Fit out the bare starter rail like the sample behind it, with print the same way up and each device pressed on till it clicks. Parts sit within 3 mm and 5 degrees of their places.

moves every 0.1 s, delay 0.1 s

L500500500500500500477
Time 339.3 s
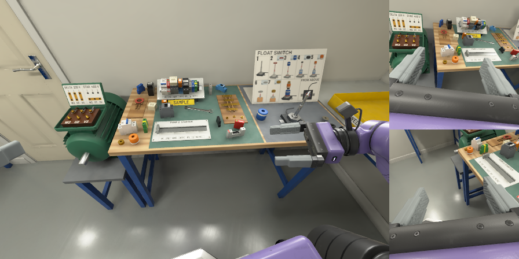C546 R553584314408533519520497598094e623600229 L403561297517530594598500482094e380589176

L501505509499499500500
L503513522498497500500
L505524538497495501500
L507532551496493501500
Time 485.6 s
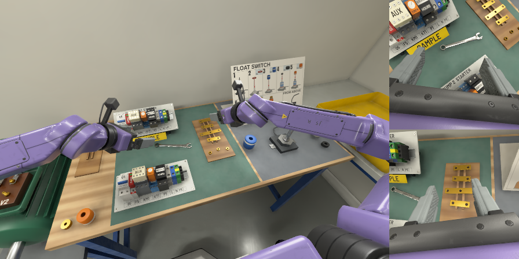C546 R524604368465564568589500546058e617566291 L453602338531571564588504452094e376553244

hold
hold
hold
hold
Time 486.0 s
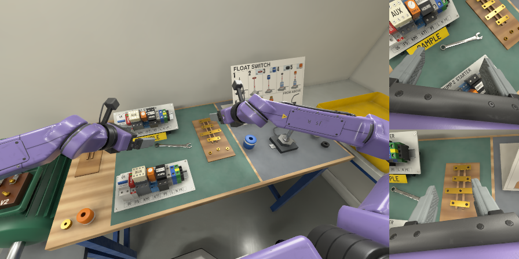C546 R524604368465564568589500546058e617566291 L453602338531571564588504452094e376553245

done
